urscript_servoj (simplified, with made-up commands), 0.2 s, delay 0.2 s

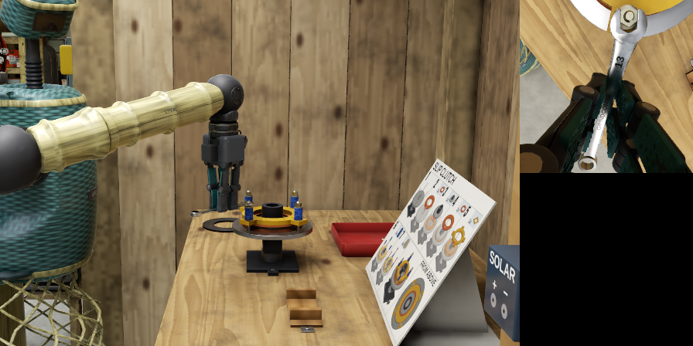R joints 111 63 86 118 -75 -99 5, 615 -300 176, 1 -1 -100, 78 -63 1, 13. Torso joints 499. Base. Camera 881 -1688 512, -13 97 -19, 99 14 1
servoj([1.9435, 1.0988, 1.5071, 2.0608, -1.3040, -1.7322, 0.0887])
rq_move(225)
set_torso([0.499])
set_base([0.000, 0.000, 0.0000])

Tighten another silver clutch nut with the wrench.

servoj([1.9744, 1.0805, 1.4844, 2.0993, -1.2745, -1.7083, 0.5257])
rq_move(255)
set_torso([0.498])
